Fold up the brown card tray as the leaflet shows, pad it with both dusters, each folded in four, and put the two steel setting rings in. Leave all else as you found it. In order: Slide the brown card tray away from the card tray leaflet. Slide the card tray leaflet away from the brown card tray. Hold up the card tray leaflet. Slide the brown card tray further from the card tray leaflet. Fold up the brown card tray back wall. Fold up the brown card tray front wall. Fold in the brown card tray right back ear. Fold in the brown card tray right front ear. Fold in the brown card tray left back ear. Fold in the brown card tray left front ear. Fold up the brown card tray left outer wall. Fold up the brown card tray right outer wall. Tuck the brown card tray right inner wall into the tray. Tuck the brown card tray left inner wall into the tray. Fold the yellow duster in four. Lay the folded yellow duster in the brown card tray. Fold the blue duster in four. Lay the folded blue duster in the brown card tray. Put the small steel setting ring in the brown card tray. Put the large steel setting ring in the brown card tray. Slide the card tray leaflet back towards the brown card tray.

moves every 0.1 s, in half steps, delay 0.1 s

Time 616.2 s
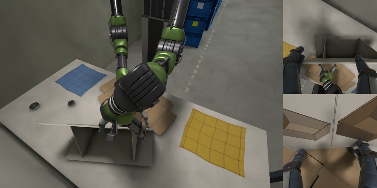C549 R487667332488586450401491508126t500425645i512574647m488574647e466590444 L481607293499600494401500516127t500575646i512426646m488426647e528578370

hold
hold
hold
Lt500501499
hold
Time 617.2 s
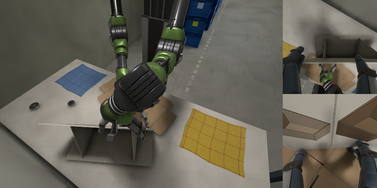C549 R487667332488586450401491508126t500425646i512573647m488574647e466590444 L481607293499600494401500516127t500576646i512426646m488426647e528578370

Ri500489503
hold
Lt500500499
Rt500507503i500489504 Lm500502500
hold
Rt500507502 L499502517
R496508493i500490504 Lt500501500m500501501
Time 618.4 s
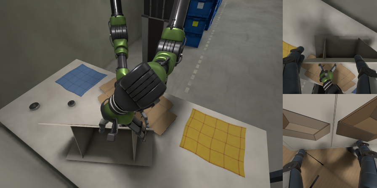C549 R487667332488586450401491508126t500425645i512574647m488574647e466590444 L481606293499600493401500516127t500575646i512426646m488426646e528579371

R494508487 L499504523
R494508487 L500504525t500502499
Lm500503501
R493506485t500506503i500487504 L498504526
Ri500486504 L498504526
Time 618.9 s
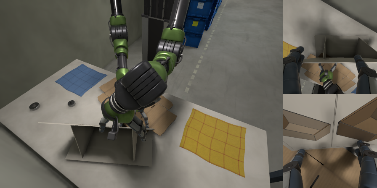C549 R487667332488586450401490508126t500426645i512576646m488574647e466590443 L481606294498600493401499516127t500574646i512426646m488425646e528579371

R493506485 L498504526
Ri500484505 L498506526t500503499
R493508485 L498506526
Ri500482506
Lm500503501
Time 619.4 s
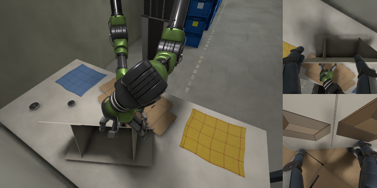C549 R487667332488586450401490508126t500425646i512578645m488574647e466590443 L481606294498600493401499517127t500575646i512426646m488426646e528579371

Ri500480507 L498508526
Lm500504501
Ri500479507
Ri500478507
Ri500477507 Lt500503498m500503502
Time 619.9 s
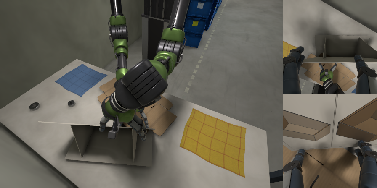C549 R487667332488586450401490507126t500425646i512578645m488574647e466590443 L481606294498600493401499516127t500575646i512426646m488426646e528579372

Ri500476507
hold
Ri500475508 Lt500504498m500505502
Lt500505498
Ri500474508
Lm500505502
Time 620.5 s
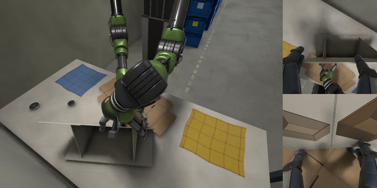C549 R487667332487586450401490508126t500424645i512577646m488574647e466590443 L481606294499600493401500516127t500575645i512426646m488425647e528579372

Rt500508503i500473507
Ri500473507 Lm500505502
Ri500472507
hold
Rt500508503 Lt500505498
Ri500473507
Rt500508503i500473507
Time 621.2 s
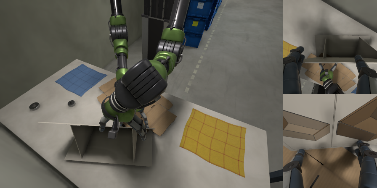C549 R487667332487586450401490508126t500425645i512575646m488574647e466590443 L481606294499600493401500516127t500575645i512426646m488426647e528579372

Lm500505501
hold
Ri500473506
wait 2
Lt500503499
Ri500475506
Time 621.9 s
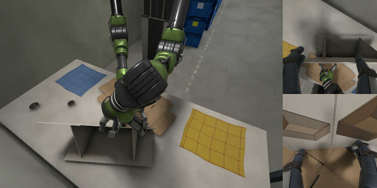C549 R487667332487586450401490508126t500425646i512572647m488574647e466590443 L481605294499600493401500516127t500576645i512426646m488427646e528579372

Ri500476506 Lm500503502
hold
Ri500477506
Ri500478506 Lt500503498
hold
Rt500507502
Ri500479505 Lt500503498
hold
Rt500506503
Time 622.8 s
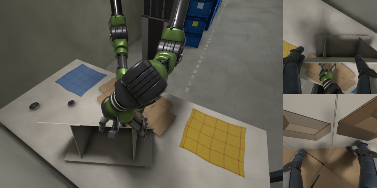C549 R487667332487586450401490508126t500426645i512573647m488574647e466590443 L481605294499600493401500515127t500575645i512426646m488426647e528579372

Ri500480505 Lt500503499
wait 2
Ri500481505 Lm500504501
hold
Lt500502499
Ri500481505
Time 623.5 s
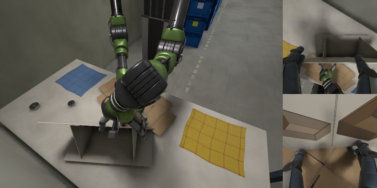C549 R487667332487586450401490508126t500425646i512573647m488574647e466590443 L481605294498600493401499515127t500576645i512426646m488427647e528579372

Ri500481505
Ri500482505 Lm500503501
hold
hold
Ri500482505
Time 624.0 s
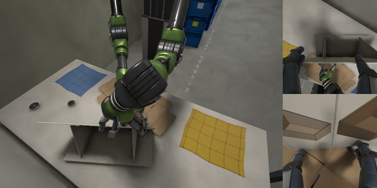C549 R487667332487586450401490508126t500425646i512573647m488574647e466590443 L481605294498600493401499515127t500576645i512426646m488427647e528579372

Lt500502500m500502501
Ri500482505 Lt500501500
Ri500483505
Rt500506502 Lm500502501
hold
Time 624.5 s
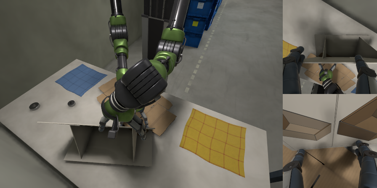C549 R487667332487586450401490508126t500425646i512573647m488574647e466590443 L481605294498600493401499515127t500575646i512426646m488426647e528579372

R494506487t500507502
Ri500484505
hold
Rt500507503 Lm500502501
hold
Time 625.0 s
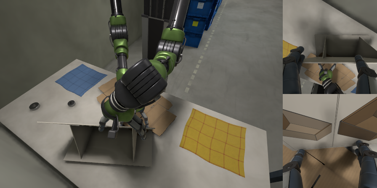C549 R487667332487586450401490508126t500425645i512574647m488574647e466590443 L481605294498600493401499515127t500576645i512426646m488426647e528579372

Lt500500499
hold
hold
Lt500501500
Rt500507503
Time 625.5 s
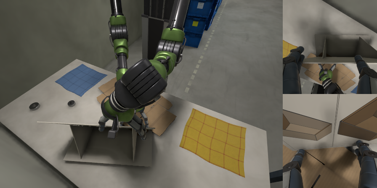C549 R487667332487586450401490508126t500425645i512574647m488574647e466590443 L481605294498600493401499515127t500575645i512426646m488425647e528579372

hold
Lm500503501
hold
Rt500508503
hold
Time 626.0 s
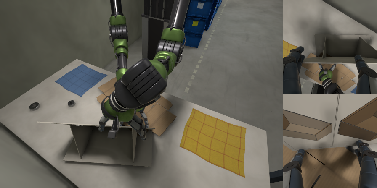C549 R487667332487586450401490508126t500424645i512574647m488574647e466590443 L481605294498600493401499515127t500575645i512426646m488426647e528579372

hold
hold
hold
hold
hold
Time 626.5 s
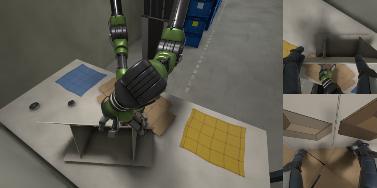C549 R487667332487586450401490508126t500425645i512574647m488574647e466590443 L481605294498600493401499515127t500576645i512426646m488426647e528579372

Rt500507503
hold
hold
hold
Rt500507503
Lm500502501
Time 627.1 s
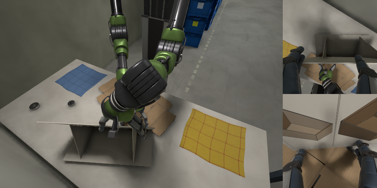C549 R487667332487586450401490508126t500425646i512573647m488574647e466590443 L481605294498600493401499515127t500575645i512426646m488426647e528580372

hold
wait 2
Lm500502500
Ri500484505
hold
hold
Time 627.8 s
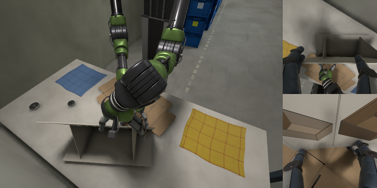C549 R487667332487586450401490508126t500425646i512573647m488574647e466590443 L481605294498600493401499515127t500575645i512426646m488427646e528580372

Ri500485504 Lm500501501
hold
Rt500506502 Lm500501501
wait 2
Ri500486505
Rt500506502
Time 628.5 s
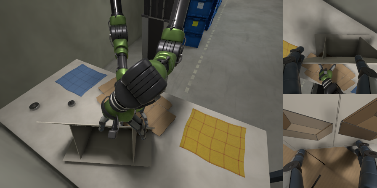C549 R487667332487586450401490508126t500425646i512573647m488574647e466590443 L481605294498600493401499515127t500575645i512426646m488425646e528580372

hold
Lt500500501
hold
Ri500486504 Lt500499500m500503501
hold
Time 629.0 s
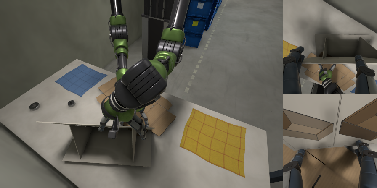C549 R487667332487586450401489508126t500425645i512574647m488574647e466590443 L481605294498600494401499515127t500576646i512426646m488425646e528580372

hold
hold
hold
hold
hold
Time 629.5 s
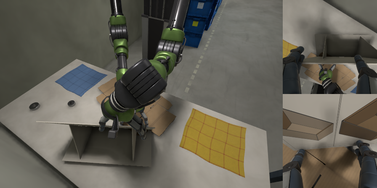C549 R487667332487586450401490508126t500425645i512574646m488574647e466590442 L481606295498600494401499515127t500575646i512426646m488426647e528580372

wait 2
Lt500501500
Rt500505503
hold
Ri500486505
hold
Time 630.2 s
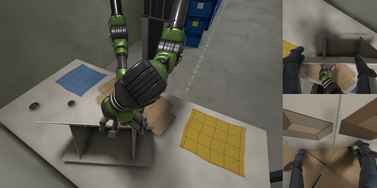C549 R487667332487586450401490507126t500425646i512574647m488574647e466590443 L481606295498600494401499515127t500575646i512426646m488426647e528580372

Lt500501499
hold
hold
Rt500506502
hold
hold
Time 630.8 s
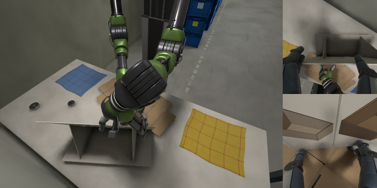C549 R487667331487586450401490508126t500425646i512574647m488574647e466590443 L481606295498600494401499515127t500575645i512426646m488426647e528580372

hold
Rt500506501 Lt500501500
hold
Rt500505502i500485504
hold
hold
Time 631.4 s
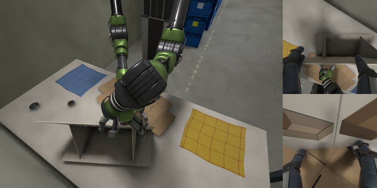C549 R487667331487586450401490508126t500425645i512574647m488574647e466590442 L481606295498600494401499515127t500575645i512426646m488426647e528580372

hold
Lm500501501
hold
hold
hold
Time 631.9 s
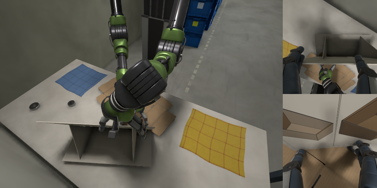C549 R487667331487586450401490508126t500425645i512574646m488574647e466589442 L481606295498600494401499514127t500575646i512426646m488425647e528580372

Ri500486505 Lm500503501
hold
hold
hold
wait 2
Ri500487504 Lt500499500
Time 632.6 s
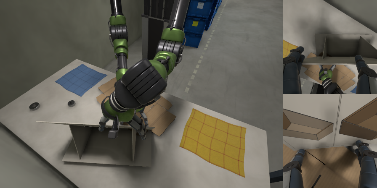C549 R487667331487586450401490508126t500425645i512573647m488574647e466590443 L481606295498600494401499514127t500576645i512426646m488426647e528580372

Lm500503500
hold
Lt500501500
hold
Lm500501501
hold
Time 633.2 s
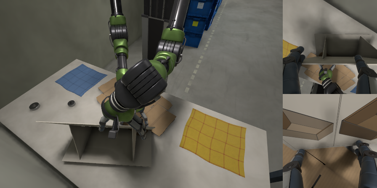C549 R487667331487586450401490507126t500425645i512574647m488574647e466590442 L481606295498600494401499514127t500575646i512426646m488426646e528580372

hold
Lm500501501
Ri500487505
hold
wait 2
Ri500487504
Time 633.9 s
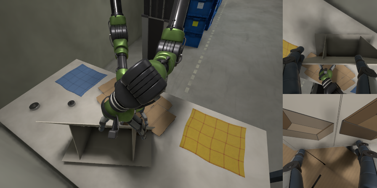C549 R487667331487586450401490507126t500425646i512574647m488574647e466589442 L481606295498600494401499514127t500575646i512426646m488425647e528580372

hold
Lt500500499
Ri500487504 Lm500503501
hold
hold
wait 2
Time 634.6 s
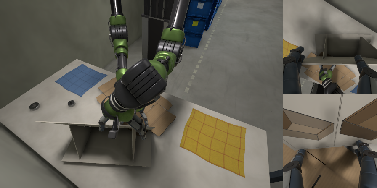C549 R487667331487586450401490507126t500425646i512574647m488574647e466589442 L481606295499600494401500514127t500575645i512426646m488426647e528580372

hold
Ri500487504 Lt500500501
hold
Rt500504502
hold
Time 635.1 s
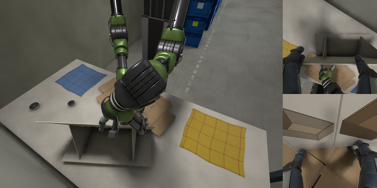C549 R487667331487586450401490507126t500425646i512574647m488574647e466589442 L481606295498600494401499514127t500575646i512426646m488426647e528580372

hold
Ri500488504 Lm500502500
hold
Lt500501499
hold
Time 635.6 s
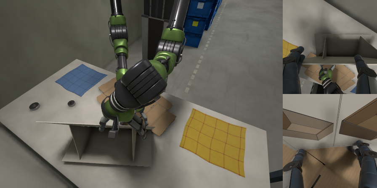C549 R487667332487586450401490507126t500424645i512574646m488574647e466590442 L481606295498600494401499514127t500575646i512426646m488427646e528580372

Rt500506502 Lm500500501
hold
hold
hold
Lt500501500
hold
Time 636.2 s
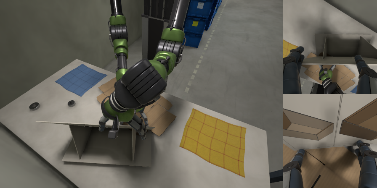C549 R487667331488586450401490507126t500425645i512575646m488574647e466589442 L481606295499600494401499514127t500575645i512426646m488425646e528580372

Ri500486505 Lm500503501
Rt500506503
hold
hold
hold
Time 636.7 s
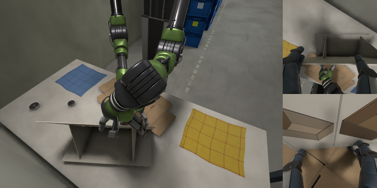C549 R487667331488586450401490507126t500425646i512574647m488574647e466589442 L481606295498600494401499514127t500575645i512426646m488426647e528580372

Ri500486504
hold
Rt500506502
hold
hold
